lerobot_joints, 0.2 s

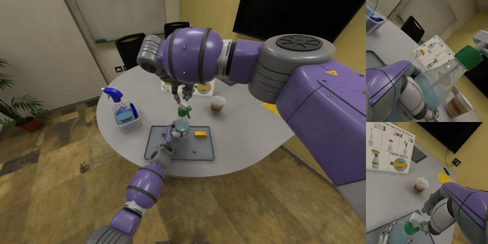R joints 117 3 -96 72 64 -105 120, 573 4 272, 0 0 -100, 58 -81 0, 20, tips 15 29 125, 23 63 125, 7 65 126, -10 42 56. L joints 28 0 -18 78 -42 1 128, 577 -5 84, 55 -82 -14, -83 -56 0, 63, tips 16 -11 124, 20 -91 127, 4 -87 125, -13 -89 122. Torso joints 455. Base. Head 0 48. Camera 155 0 589, 67 0 -74, 0 -100 0
{"right_j1.pos": 116.9, "right_j2.pos": 2.7, "right_j3.pos": -96.4, "right_j4.pos": 72.1, "right_j5.pos": 64.2, "right_j6.pos": -105.3, "right_j7.pos": 120.4, "right_grip.pos": 21, "right_thumb_x.pos": 15.1, "right_thumb_y.pos": 29.1, "right_thumb_z.pos": 124.7, "right_index_x.pos": 22.8, "right_index_y.pos": 62.9, "right_index_z.pos": 125.4, "right_middle_x.pos": 6.9, "right_middle_y.pos": 65.5, "right_middle_z.pos": 126.0, "right_ring_x.pos": -9.8, "right_ring_y.pos": 42.4, "right_ring_z.pos": 56.1, "left_j1.pos": 28.4, "left_j2.pos": -0.2, "left_j3.pos": -18.0, "left_j4.pos": 77.6, "left_j5.pos": -42.1, "left_j6.pos": 1.4, "left_j7.pos": 128.5, "left_grip.pos": 66, "left_thumb_x.pos": 15.7, "left_thumb_y.pos": -10.6, "left_thumb_z.pos": 124.4, "left_index_x.pos": 20.5, "left_index_y.pos": -90.7, "left_index_z.pos": 126.9, "left_middle_x.pos": 3.7, "left_middle_y.pos": -86.6, "left_middle_z.pos": 125.3, "left_ring_x.pos": -13.3, "left_ring_y.pos": -88.8, "left_ring_z.pos": 121.7, "t1.pos": 455.2, "forward.pos": 0.0, "left.pos": 0.0, "turn_left.pos": 0.0, "pan.pos": 0.0, "tilt.pos": 48.0}

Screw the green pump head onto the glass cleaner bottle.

{"right_j1.pos": 118.2, "right_j2.pos": 9.9, "right_j3.pos": -97.2, "right_j4.pos": 83.9, "right_j5.pos": 60.5, "right_j6.pos": -95.9, "right_j7.pos": 107.9, "right_grip.pos": 40, "right_thumb_x.pos": 15.1, "right_thumb_y.pos": 19.1, "right_thumb_z.pos": 124.7, "right_index_x.pos": 23.8, "right_index_y.pos": 73.9, "right_index_z.pos": 125.4, "right_middle_x.pos": 6.9, "right_middle_y.pos": 74.5, "right_middle_z.pos": 126.0, "right_ring_x.pos": -9.8, "right_ring_y.pos": 41.4, "right_ring_z.pos": 62.1, "left_j1.pos": 28.5, "left_j2.pos": 0.2, "left_j3.pos": -18.5, "left_j4.pos": 77.9, "left_j5.pos": -41.9, "left_j6.pos": 0.8, "left_j7.pos": 128.8, "left_grip.pos": 50, "left_thumb_x.pos": 17.4, "left_thumb_y.pos": -37.5, "left_thumb_z.pos": 120.3, "left_index_x.pos": 21.4, "left_index_y.pos": -83.7, "left_index_z.pos": 127.9, "left_middle_x.pos": 4.6, "left_middle_y.pos": -73.8, "left_middle_z.pos": 123.5, "left_ring_x.pos": -13.4, "left_ring_y.pos": -85.0, "left_ring_z.pos": 121.7, "t1.pos": 454.6, "forward.pos": -0.1, "left.pos": 0.1, "turn_left.pos": 0.0, "pan.pos": 0.0, "tilt.pos": 47.9}
